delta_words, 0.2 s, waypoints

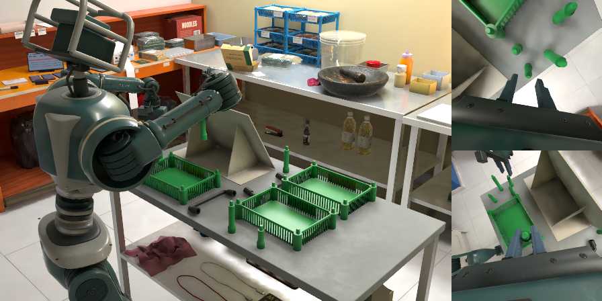R -92 603 1678, -25 82 51, 88 -2 48, 18. L -301 772 1942, 1 100 0, -98 1 18, 37. Base. Camera 1726, -1 40 92, 100 1 0

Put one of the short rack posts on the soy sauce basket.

R right 0 tipaway 0 close 18 L left 1 down 4 tipaway 0 B500500500
